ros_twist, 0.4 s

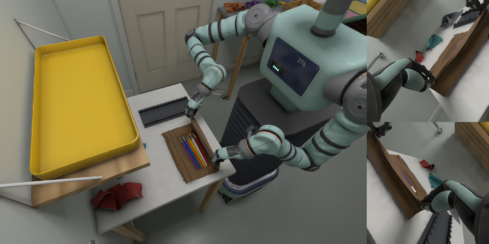R 422 -100 74, 17 5 -98, 94 28 18, 0, tips 12 34 105, 18 40 105, 4 40 105. L 421 132 75, 18 -5 -98, -95 27 -18, 0, tips 14 -38 103, 20 -47 105, 4 -43 103. Base. Camera 673 336 709, -26 -53 -80, -91 40 3

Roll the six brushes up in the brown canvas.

right_twist: {linear: {x: 0.054, y: 0.000, z: -0.010}, angular: {x: -0.08, y: 0.27, z: -0.10}}
right_gripper: {position: 0.000}
right_thumb: {thumb_x: 0.000, thumb_y: 0.000, thumb_z: 0.000}
right_index: {index_x: 0.000, index_y: 0.000, index_z: 0.000}
right_middle: {middle_x: 0.000, middle_y: 0.000, middle_z: 0.000}
left_twist: {linear: {x: 0.053, y: 0.000, z: -0.009}, angular: {x: 0.07, y: 0.28, z: 0.09}}
left_gripper: {position: 0.000}
left_thumb: {thumb_x: 0.000, thumb_y: 0.000, thumb_z: 0.000}
left_index: {index_x: 0.000, index_y: 0.000, index_z: 0.000}
left_middle: {middle_x: 0.000, middle_y: 0.000, middle_z: 0.000}
cmd_vel: {linear: {x: 0.000, y: 0.000}, angular: {z: 0.000}}
